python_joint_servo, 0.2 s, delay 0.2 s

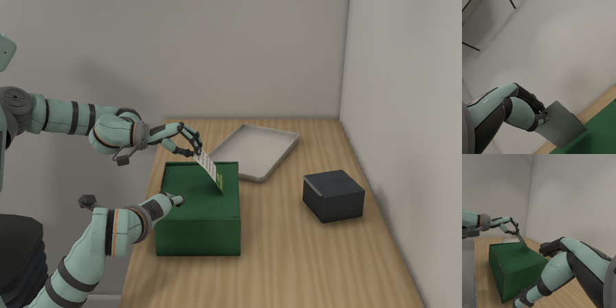R joints 50 33 11 103 120 -104 45, 529 -153 1033, -18 72 -68, 77 53 36, 81, tips 13 -11 103, 18 89 104, 3 90 105. L joints 73 45 -49 126 32 -116 113, 584 94 1049, 77 1 -64, -64 -8 -76, 0, tips 13 -34 103, 18 -43 104, 3 -44 104. Torso joints 169. Base. Camera 724 -1119 1627, -4 90 -43, 100 5 0
right.servo_j([0.880, 0.574, 0.191, 1.803, 2.098, -1.808, 0.789])
right.gripper.move(0.081)
right.move_thumb(0.013, -0.011, 0.103)
right.move_index(0.018, 0.089, 0.104)
right.move_middle(0.003, 0.090, 0.105)
left.servo_j([1.276, 0.778, -0.849, 2.203, 0.566, -2.027, 1.971])
left.gripper.move(0.000)
left.move_thumb(0.013, -0.034, 0.103)
left.move_index(0.018, -0.043, 0.104)
left.move_middle(0.003, -0.044, 0.104)
torso.move(0.169)
base.move(0.000, 0.000, 0.000)

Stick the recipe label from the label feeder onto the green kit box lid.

right.servo_j([0.878, 0.572, 0.191, 1.803, 2.097, -1.808, 0.787])
right.move_thumb(0.013, -0.012, 0.103)
right.move_index(0.018, 0.089, 0.105)
left.servo_j([1.204, 0.766, -0.892, 2.252, 0.496, -2.055, 2.042])
left.move_thumb(0.013, -0.042, 0.100)
left.move_index(0.017, -0.038, 0.102)
left.move_middle(0.004, -0.041, 0.103)
